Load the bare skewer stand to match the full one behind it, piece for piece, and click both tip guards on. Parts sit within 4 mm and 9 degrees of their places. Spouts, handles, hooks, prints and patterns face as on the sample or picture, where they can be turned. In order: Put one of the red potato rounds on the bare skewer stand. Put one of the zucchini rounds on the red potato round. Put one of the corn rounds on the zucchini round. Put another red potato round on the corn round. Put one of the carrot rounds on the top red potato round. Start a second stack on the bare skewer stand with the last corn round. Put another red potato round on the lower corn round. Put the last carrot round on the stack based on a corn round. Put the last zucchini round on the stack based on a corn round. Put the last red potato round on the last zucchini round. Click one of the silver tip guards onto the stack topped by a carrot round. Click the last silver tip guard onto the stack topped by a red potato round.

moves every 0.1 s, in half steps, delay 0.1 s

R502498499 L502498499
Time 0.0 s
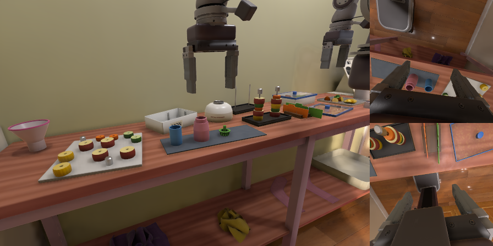C519 R648511439500600500591500542094e675399406 L516516356501600500409501459094e563407351

B500501497
R502500500 B498505490
R502500500 L502498500 B496510480
B495516469
B494521459
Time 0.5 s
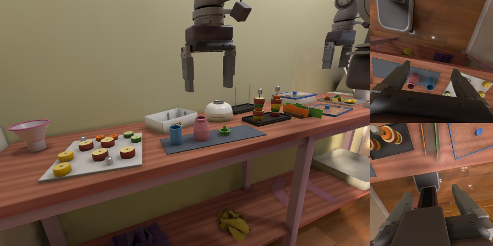C519 R650511438500600499592500539094e675399404 L515516358501600500407501462094e561407352

B493525450
B492529442
B491533435
B490536429
B490538424
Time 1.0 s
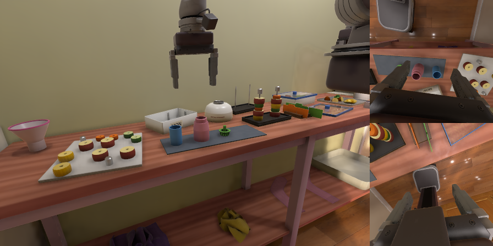C519 R655511427500600500598500518094e673399390 L506516378501600500401501483094e551407361

B490540421
B489542418
B489542418
B489541419
B490539421
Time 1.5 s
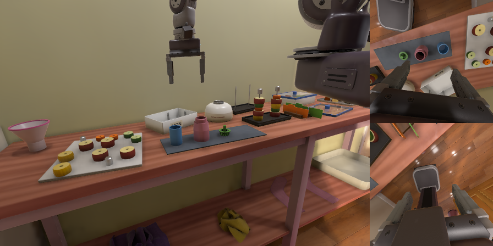C519 R658511410500600500599500488094e665399370 L501516408501600499401501513094e540407377

B490538424
B490536429
B491533435
B492529442
B493525451
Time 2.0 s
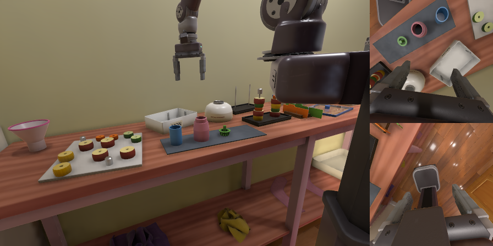C519 R657511395500600500593500463094e653399355 L505516434501600499408501538094e534407395

B494520460
B495515469
B497510479
B499505490
hold
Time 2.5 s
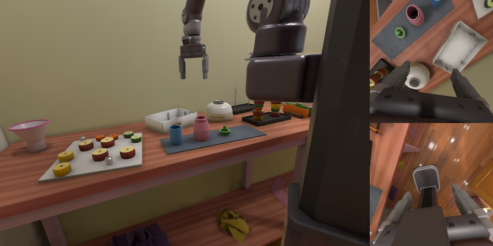C519 R655511389500600500588500452094e645399348 L509516446500600499413501549094e534407405

hold
hold
hold
hold
E503500
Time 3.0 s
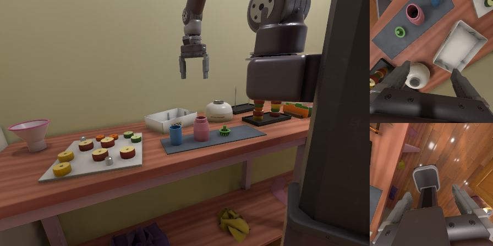C519 R656511389500600499588500452094e645399348 L510516446500600499413501549094e534407405

E519501
E545503
E578506
E609508
E635510
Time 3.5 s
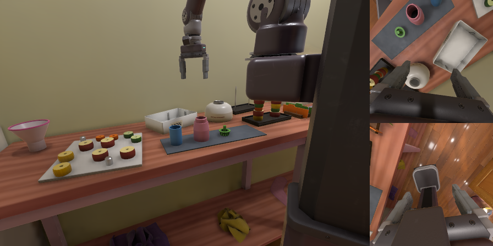C519 R656511389500600499588500452094e645399348 L510516446500600499413501549094e534407405

E652511
E658512
E655512
E641510
E618509
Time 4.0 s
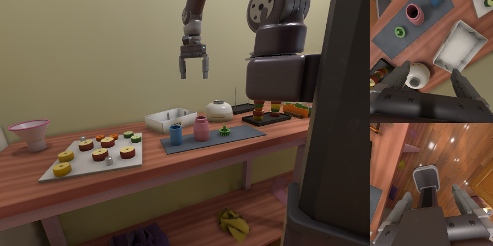C519 R656511389500600499588500452094e645399348 L509516446500600499413501549094e534407405

E587506
E552504
hold
hold
hold
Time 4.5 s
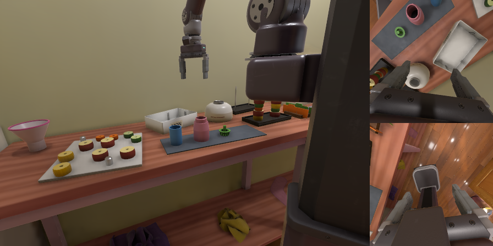C519 R655511389500600499588500452094e645399348 L509516446500600499413501549094e534407405

hold
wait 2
L490504484499502502467
L475512467500506503500
L456520446496508505500
L445524432492510507500
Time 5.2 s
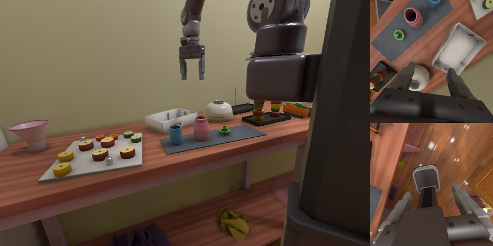C519 R656511389500600499588500452094e645399348 L507518443500600499414500551061e532407404

L436528423487510510500
L435530422484510510500
L436528420483510512500
L433528420483510515500
L435528419482510516500
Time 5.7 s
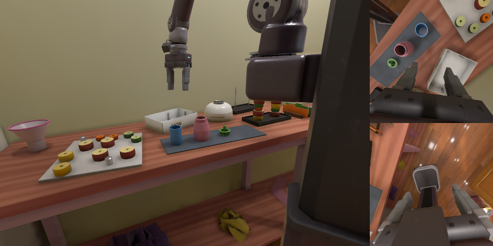C519 R655511389500600499588500452094e645399348 L491525424492599489419500559061e523411402

L433528420481510518500
L433528420481508518500
L435530422482508516500
L435534422482508516500
L435538424481508518500
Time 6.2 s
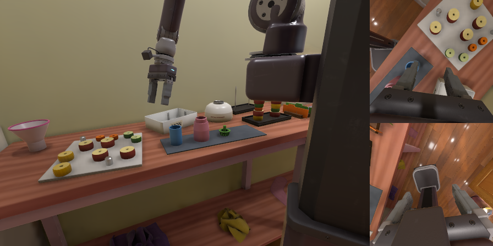C519 R655511389500600500588500452094e645399348 L473534404479594475424500565061e513418399

L438546427483506517500
L443552431485506516500
L446556436487506516500
L450556441489506514500
L462546454492504509500
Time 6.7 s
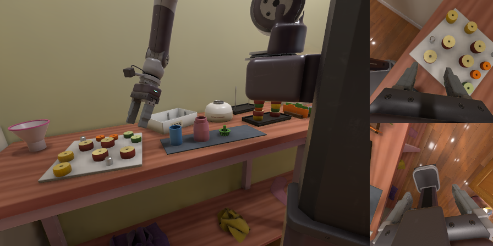C519 R655511389500600500588500452094e645399348 L457548385466587464428501570061e502433394

L474534469
L487518484
L497504495
hold
hold
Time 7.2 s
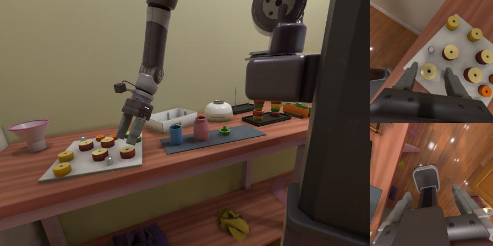C519 R655511389500600500588500452094e645399348 L451556378462584462429500571061e498442391

hold
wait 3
L503496500
hold
hold
hold
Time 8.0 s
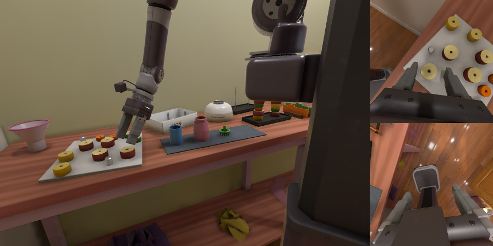C519 R655511389500600500588500452094e645399348 L451555378462584462429500571061e498442391

L499512494
L499526492499500502500
L501534493
L500534497
L500534497
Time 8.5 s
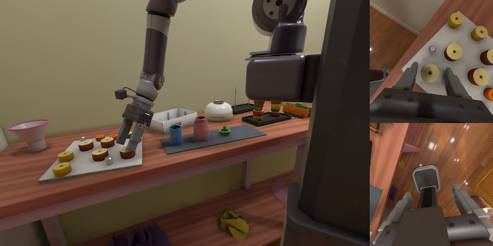C519 R655511389500600500588500452094e645399348 L451561377461584461429500571061e497446391

L501530498
L503516500
hold
hold
hold
L501498498500500500460
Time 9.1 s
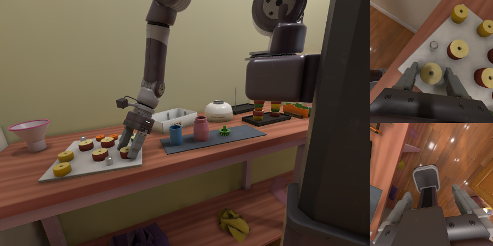C519 R655511389500600500588500452094e645399348 L451566377461584461429500571061e495452391

L500498500500500500460
L501498498500500500460
L501498498500500500490
L501498498500500500490
L503498500500500500490
hold
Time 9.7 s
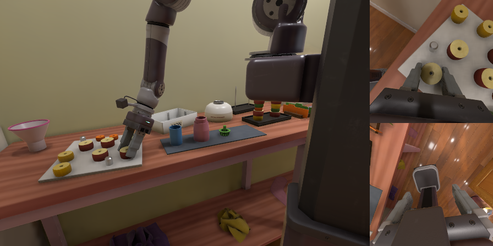C519 R655511389500600500588500452094e645399348 L451566377461584461429500571045e495452391

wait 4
L501476498
L504454501
L516430513502504501500
L531416528500510500500
L548414542500518500500
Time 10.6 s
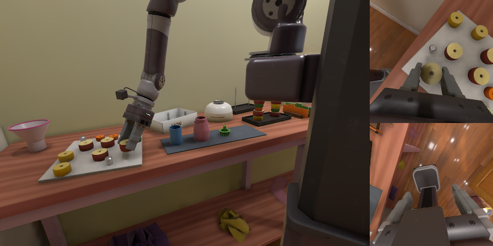C519 R655511389500600500588500452094e645399348 L452558378460584462430500572045e498444391

L561424555498524499500
L569438564498526499500
L573450569500528500500
L579464571501530498500
L582474574501532498500
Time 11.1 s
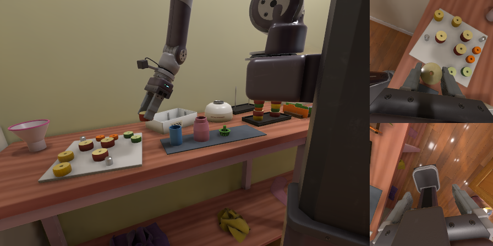C519 R656511389500600499588500452094e645399348 L466541391454583470445500583045e516426396

L582480577501534498500
L584484578500536497500
L586488578500536497500
L586488578501536498500
L586488578501538498500
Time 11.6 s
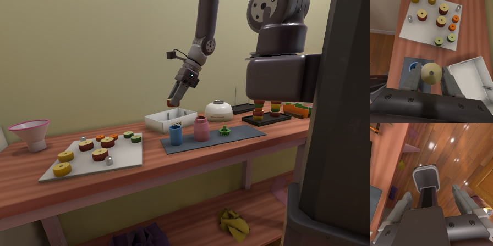C519 R656511389500600499588500452094e645399348 L489534413447583486476500597045e533420402

L585486579501538498500
L585486579501538498500
L585486579501540498500
L586486578501540498500
L588486579501540498500
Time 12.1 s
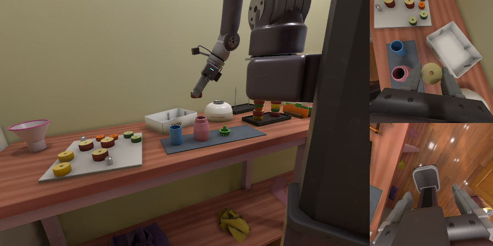C519 R656511389500600499588500452094e645399348 L511531433445583505510500600045e548417406

L588486579501540498500
L588486579500540500500
L586484578500540500500
L588484579501538498500
L588484579501538498500
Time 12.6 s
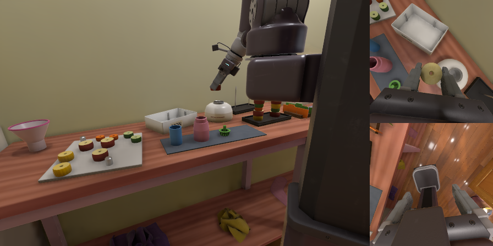C519 R656511389500600499588500452094e645399348 L534527454450583524544501590045e560416410

L586486578501538498500
L589488577501538498500
L589490577501538498500
L589492577501536498500
L589494577501536498500
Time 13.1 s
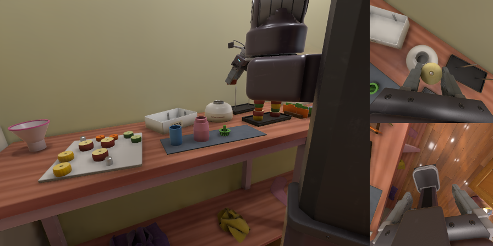C519 R656511389500600500588500452094e645399348 L556525474461584539571500571045e569417415

L589498577501534498500
L588502576500532500500
L589504577501532498500
L589504577501530498500
L587504573503526500500
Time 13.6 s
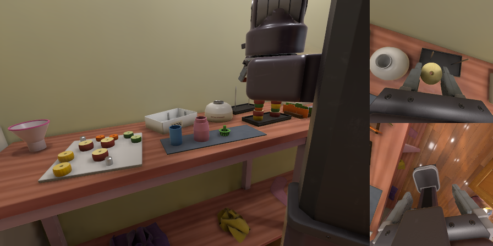C519 R656511389500600500588500452094e645399348 L579525494474584547588501547045e577424424

L581504568503522500500
L566504556
L547502541
L526500519501502498500
L509498505
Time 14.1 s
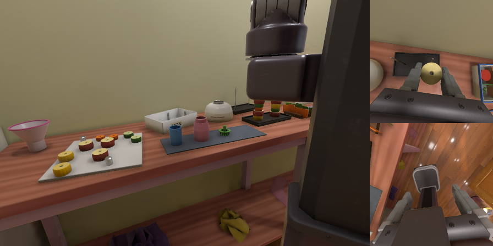C519 R656511389500600500588500452094e645399348 L597527510481584551594501534045e585435432

hold
hold
hold
hold
L489498514
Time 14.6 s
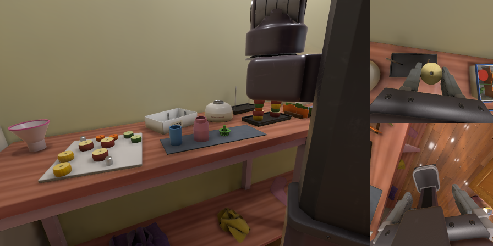C519 R656511389500600499588500452094e645399348 L599527511482584551594500533045e585435432

L479498529
L474502535
L478506531
L486510520
L495516506
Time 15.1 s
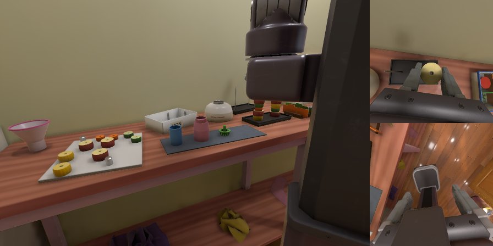C519 R656511389500600499588500452094e645399348 L594529519482584551594500533045e583439436

L498518499
L500520497
L500530497
L500540497
L500558497
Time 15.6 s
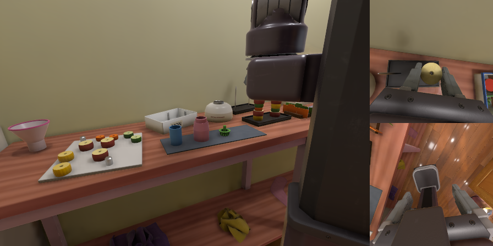C519 R656511389500600500588500452094e645399348 L594534519482584552594500533045e583444438

L500576500
L500584500
L500584500
L500582500
L500580500
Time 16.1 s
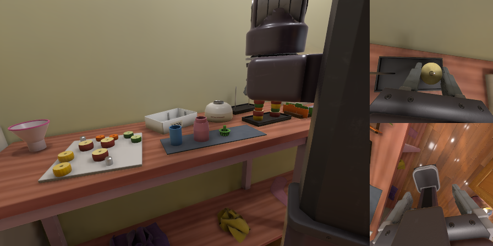C519 R656511389500600500588500452094e645399348 L594550519481583552594500533045e584455440

L500578500
L500574500
L500562500
L500548500
L500522500
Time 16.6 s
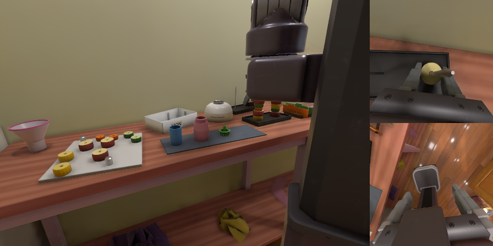C519 R656511389500600500588500452094e645399348 L594565519481584552594500533045e585469442

L500502500
L500496500
hold
hold
L500496500501500498512
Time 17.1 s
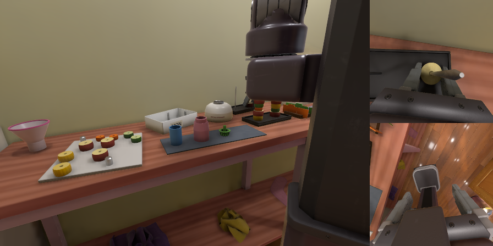C519 R656511389500600499588500452094e645399348 L594566519482584551594500533045e585470442

hold
hold
hold
L501494496
L502478491
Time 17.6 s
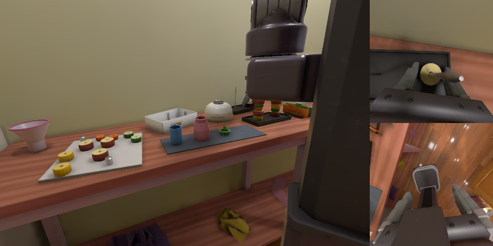C519 R656511389500600499588500452094e645399348 L594566520482584551594500533057e585470442

L503454487
L505426481
L506404477
L507392472
L508390471
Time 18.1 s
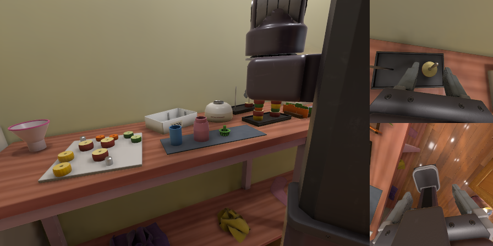C519 R656511389500600499588500452094e645399348 L595552517482584552594499533057e585455439

L507388469499494502500
L501392467499488502500
L477412456499482502500
L449438443498476499500
L422472434498472499500
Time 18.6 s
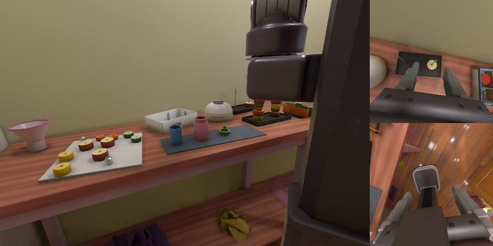C519 R656511389500600499588500452094e645399348 L593523507477583550591500542057e584432430

L408498433499472502500
L402510433499470502500
L402514433499468502500
L400514432499468502500
L402514431499466502500
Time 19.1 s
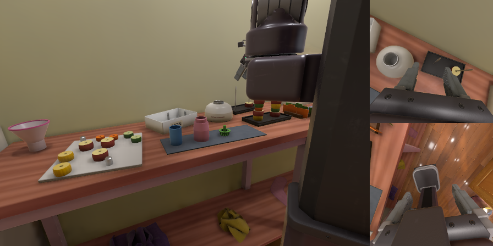C519 R656511389500600499588500452094e645399348 L572523492467584543579499562057e575422423

L402512431500466500500
L402512431500466500500
L403512432499464502500
L403512432499464502500
L402514431499464502500
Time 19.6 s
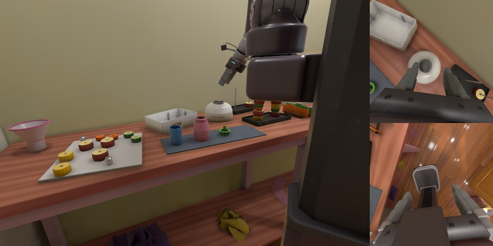C519 R656511389500600499588500452094e645399348 L544527473454584530554499584057e565419419

L403514429499464502500
L403512429499464502500
L403512429500464500500
L405510430500464500500
L405512430499464502500
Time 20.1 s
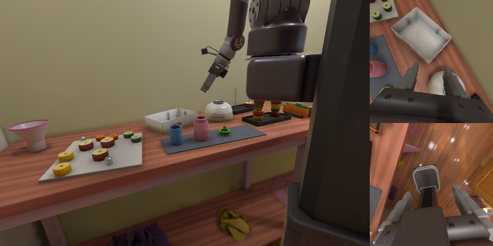C519 R656511389500600499588500452094e645399348 L521530457448584516528499596057e553419417

L405512430499464502500e444508499
L405512430499464502500e441510496
L406512429499466502500e439512492
L406512429499466502500e438514488
L406510429500466503500e436514487
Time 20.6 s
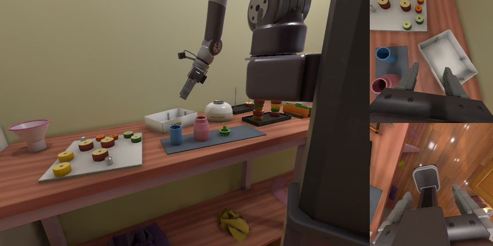C519 R656511389500600499588500452094e645399349 L494534438446584496494500600057e538421415

L407512430500468503500
L409518431499470502500
L410526433499470502500
L412536434499470502500
L415544436499472502500
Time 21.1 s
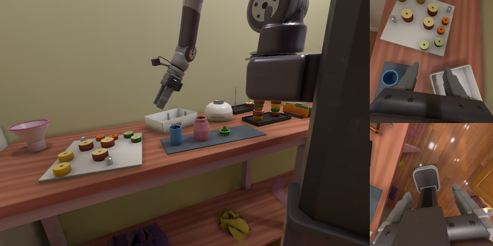C519 R655511389500600500588500452094e645399349 L469540421449584481466500594057e520427411

L421552441500476503500
L429556448500480503500
L446550459502486501500
L463538473
L481518485
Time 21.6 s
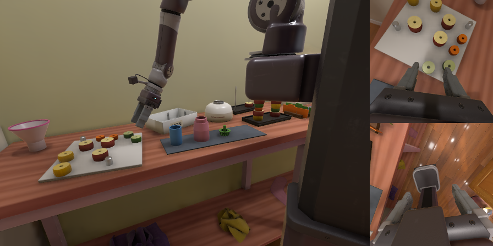C519 R655511389500600500588500452094e645399348 L452553409453584473450500587057e503441407

L495504493499500502500
hold
hold
L501514496
L499528492
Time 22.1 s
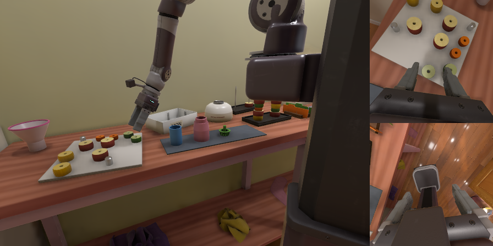C519 R656511389500600500588500452094e645399348 L450556407453584472449500586057e501443407

L499534492
L498532496
L501532498
L503528500
L503516500
